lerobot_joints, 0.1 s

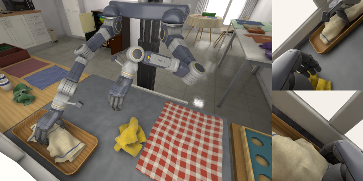R joints 3 70 -71 29 30 -38 44, 783 -83 833, 24 -1 -97, 97 0 24, 64, tips 16 0 124, 21 78 125, 4 78 126, -13 78 122, -27 87 110. L joints 38 70 -73 100 45 -83 44, 546 123 942, 0 0 -100, -99 15 0, 43, tips 15 -18 125, 21 -75 126, 4 -76 125, -13 -76 122, -27 -77 110. Torso joints 537. Base. Camera 880 383 1364, -69 -34 -64, -45 89 1
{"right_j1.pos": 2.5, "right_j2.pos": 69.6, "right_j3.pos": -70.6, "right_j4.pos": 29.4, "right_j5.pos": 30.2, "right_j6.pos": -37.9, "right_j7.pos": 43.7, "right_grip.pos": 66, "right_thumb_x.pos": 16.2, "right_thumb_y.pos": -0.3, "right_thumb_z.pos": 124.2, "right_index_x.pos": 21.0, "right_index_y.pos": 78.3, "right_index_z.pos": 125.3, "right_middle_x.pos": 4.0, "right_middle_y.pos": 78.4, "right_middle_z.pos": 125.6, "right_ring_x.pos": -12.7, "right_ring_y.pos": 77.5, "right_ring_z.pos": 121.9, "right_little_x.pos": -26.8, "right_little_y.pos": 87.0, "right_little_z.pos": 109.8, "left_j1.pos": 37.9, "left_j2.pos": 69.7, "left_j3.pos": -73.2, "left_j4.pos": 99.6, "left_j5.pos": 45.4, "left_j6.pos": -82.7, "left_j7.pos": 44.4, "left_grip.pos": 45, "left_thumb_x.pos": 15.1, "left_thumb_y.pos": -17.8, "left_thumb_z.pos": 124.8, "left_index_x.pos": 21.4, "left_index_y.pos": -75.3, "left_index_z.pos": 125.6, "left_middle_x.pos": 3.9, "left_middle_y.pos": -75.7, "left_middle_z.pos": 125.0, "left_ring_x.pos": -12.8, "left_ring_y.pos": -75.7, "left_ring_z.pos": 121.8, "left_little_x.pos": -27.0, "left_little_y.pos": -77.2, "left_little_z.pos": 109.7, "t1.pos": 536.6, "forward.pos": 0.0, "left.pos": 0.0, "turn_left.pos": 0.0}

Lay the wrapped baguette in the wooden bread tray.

{"right_j1.pos": 2.9, "right_j2.pos": 69.5, "right_j3.pos": -70.7, "right_j4.pos": 30.0, "right_j5.pos": 30.0, "right_j6.pos": -38.3, "right_j7.pos": 43.8, "right_grip.pos": 51, "right_thumb_x.pos": 15.5, "right_thumb_y.pos": 10.5, "right_thumb_z.pos": 125.0, "right_index_x.pos": 20.9, "right_index_y.pos": 74.1, "right_index_z.pos": 124.9, "right_middle_x.pos": 4.3, "right_middle_y.pos": 74.2, "right_middle_z.pos": 124.8, "right_ring_x.pos": -12.7, "right_ring_y.pos": 76.1, "right_ring_z.pos": 121.7, "right_little_x.pos": -27.9, "right_little_y.pos": 91.2, "right_little_z.pos": 108.3, "left_j1.pos": 37.9, "left_j2.pos": 69.7, "left_j3.pos": -73.2, "left_j4.pos": 99.6, "left_j5.pos": 45.4, "left_j6.pos": -82.7, "left_j7.pos": 44.5, "left_grip.pos": 45, "left_thumb_x.pos": 14.8, "left_thumb_y.pos": -17.5, "left_thumb_z.pos": 124.4, "left_index_x.pos": 21.4, "left_index_y.pos": -75.5, "left_index_z.pos": 125.6, "left_middle_x.pos": 3.9, "left_middle_y.pos": -75.8, "left_middle_z.pos": 125.0, "left_ring_x.pos": -12.8, "left_ring_y.pos": -75.2, "left_ring_z.pos": 121.7, "left_little_x.pos": -27.3, "left_little_y.pos": -76.6, "left_little_z.pos": 109.7, "t1.pos": 536.7, "forward.pos": 0.0, "left.pos": 0.0, "turn_left.pos": 0.0}
